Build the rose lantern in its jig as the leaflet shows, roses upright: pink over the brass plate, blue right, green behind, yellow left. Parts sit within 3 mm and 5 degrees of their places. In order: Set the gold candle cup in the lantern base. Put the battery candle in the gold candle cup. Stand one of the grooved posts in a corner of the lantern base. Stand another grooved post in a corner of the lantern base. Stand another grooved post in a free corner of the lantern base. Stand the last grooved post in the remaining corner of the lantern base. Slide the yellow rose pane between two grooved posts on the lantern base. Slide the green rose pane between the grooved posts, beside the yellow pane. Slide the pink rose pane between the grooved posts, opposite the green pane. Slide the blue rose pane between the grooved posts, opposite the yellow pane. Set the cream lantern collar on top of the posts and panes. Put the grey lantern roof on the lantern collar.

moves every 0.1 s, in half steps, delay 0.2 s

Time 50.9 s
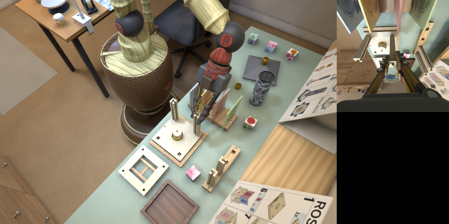C559 R514671346469588463577500436019e469565440

R498508501
R498510501
R498506501
hold
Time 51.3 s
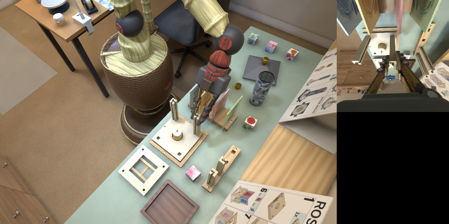C559 R514674346469588463577500436019e470566439

hold
R498500501502500499517
hold
hold
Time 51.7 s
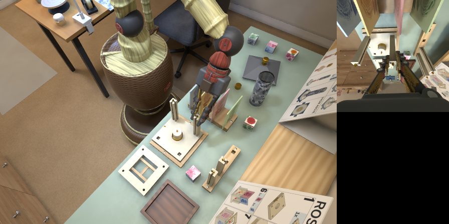C559 R514674346469588463577500436019e470566439

hold
hold
hold
hold
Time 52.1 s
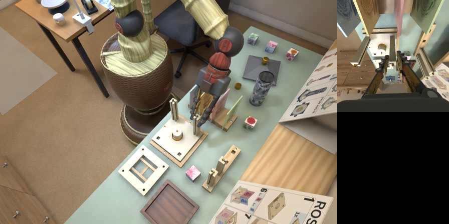C559 R514675346469588464577501436029e470566438

hold
hold
hold
R498474501
R498450501498498501500
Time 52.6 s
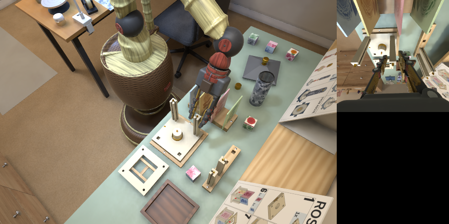C559 R514675346470588464577501436036e470566438

R499438498498488501500
R502444492500476500500
R508456480500468500500
R510470472500464500500
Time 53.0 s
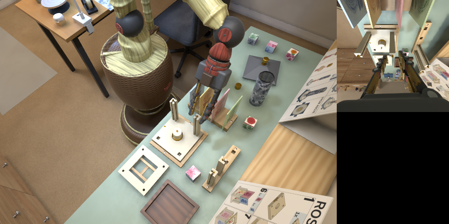C559 R514665346472588461581500441036e467564441

R512478467500464500500
R511482465499464498500
R511488465499462498500
R512490467500462500500
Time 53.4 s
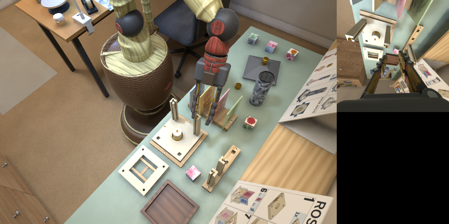C559 R517660339483588456594501465036e464562443

R513494468500462500500
R513494468499462498500
R510494468499464498500
R510494468500464500500
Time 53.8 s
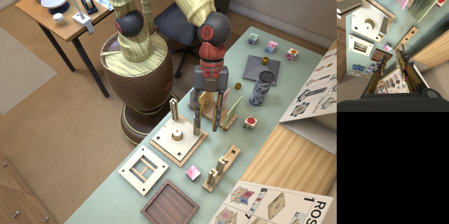C559 R520659331498588453600500496036e462561442

R511498469500462500500
R513500468499462498500
R513498468497462499500
R510498468498462501500
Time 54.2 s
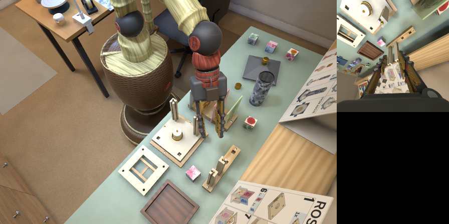C559 R523659324509588454598500520036e462562439

R513498468500462500500
R512502467499462498500
R512502467499462498500
R512504467500462500500
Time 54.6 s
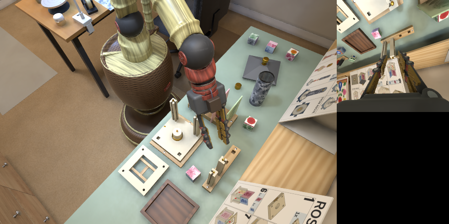C559 R526659317522588459588500547036e462563433

R513506468500464500500
R514510470499466498500
R509512479497474499500
R505512488497484499500
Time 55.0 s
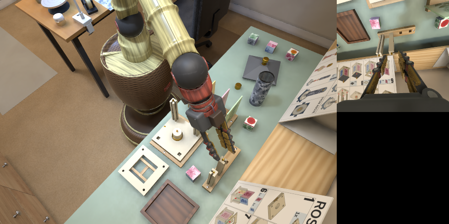C559 R529661308534588467570500571036e463567422

R502506499500492500500
R499500503
hold
hold
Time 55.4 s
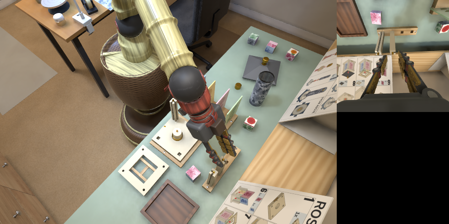C559 R530664307536588470564500577036e464569419

hold
hold
R500496504
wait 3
R497510504500500500493
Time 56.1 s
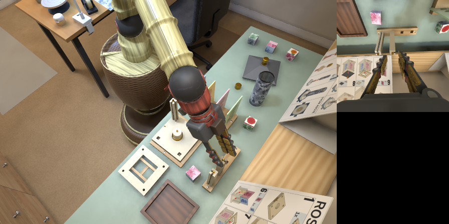C559 R530664307536588470564500577036e464569419

R497524504
R499534503499500498500
R499534503
R499532503
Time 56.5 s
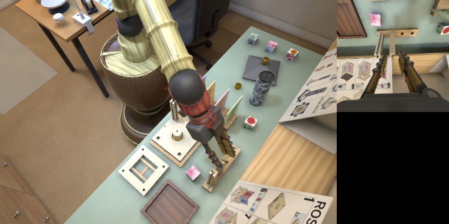C559 R530668307536588470564500577036e464570418

R499524503
R499512503
hold
hold
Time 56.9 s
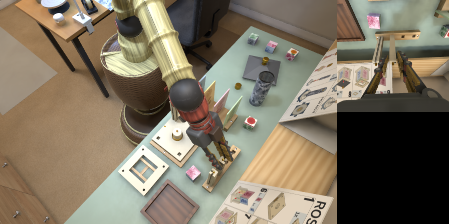C559 R530675307537588470564499577029e465572416

hold
hold
R499496503500498500483
hold
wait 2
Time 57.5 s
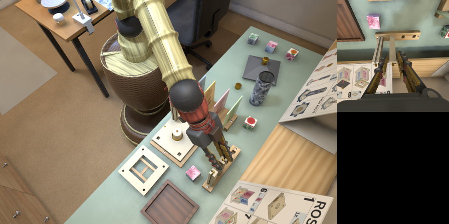C559 R530675307537588470564499577029e465572416

hold
hold
hold
hold
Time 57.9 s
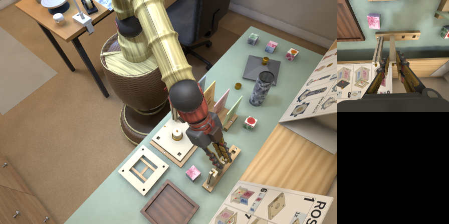C559 R530675307537588470564499577020e465572416

R500484504500500500490
R498464505
R481452515
R450456533
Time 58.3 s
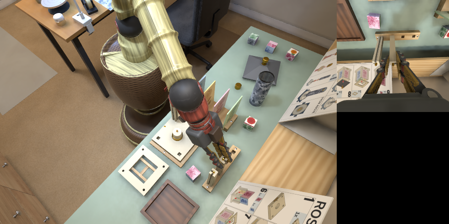C559 R530673307537588470564499577019e465572416

R425466551
R415476558
R414482559
R415490558
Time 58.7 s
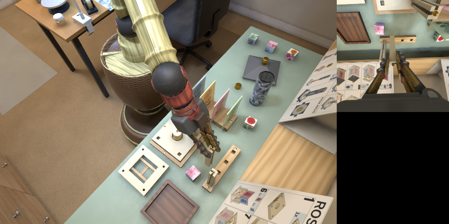C559 R518665314538587469564500577019e459566425

R413492557
R413492557502502504500
R412494560
R412498560
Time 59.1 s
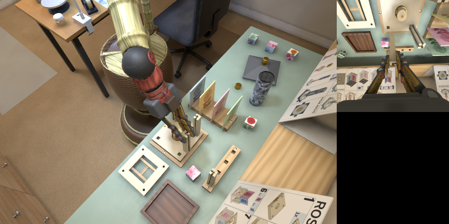C559 R499663326538587469564500577019e450561439

R415504558
R420510554
R437518543
R462526527
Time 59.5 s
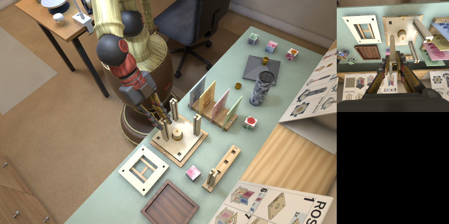C559 R481663338537588469564500576019e445559452

R481524512
R494512506
hold
hold
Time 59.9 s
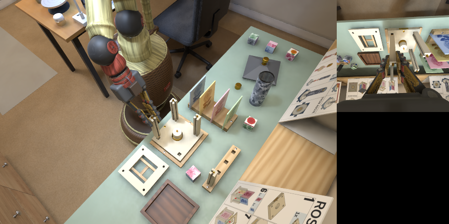C559 R474668343536588470564500576019e443559456

hold
R499498503
R501502502
R501506502
R501508502
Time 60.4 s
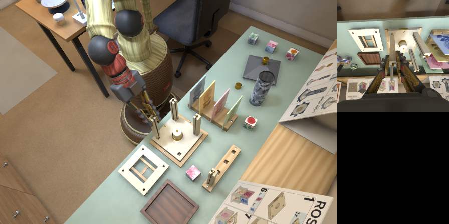C559 R474669343536588470564500576019e444559456

R499508503
R499508503
R499508503
R499508503
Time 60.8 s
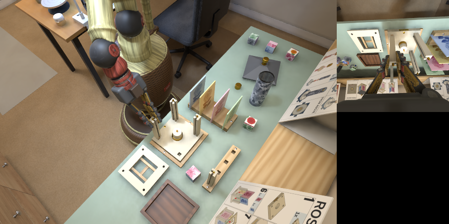C559 R474671343536588470564500577019e444560455

R499508503
R499508503
R499508503
R499504503
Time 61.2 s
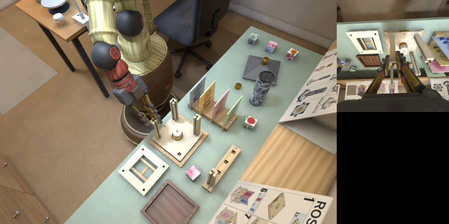C559 R474674343536588470564500576019e444560454

R499500503
hold
hold
R499496503
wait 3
R499498503500500500517
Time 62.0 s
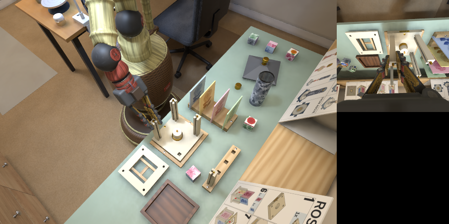C559 R474675343536588469564500576019e444560454

hold
hold
hold
hold
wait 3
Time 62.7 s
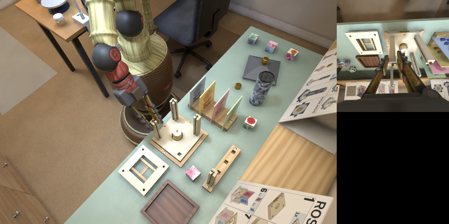C559 R474675343536588470564500576031e444560454

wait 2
R499474503
R502450499
R515432485
R534432471
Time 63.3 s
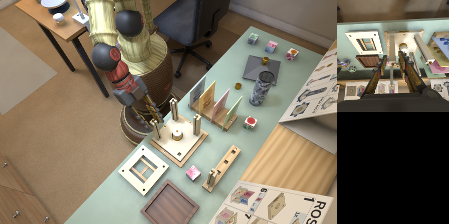C559 R474673343536588470564500576036e444560454

R554448449
R569468434
R575484429
R576488426
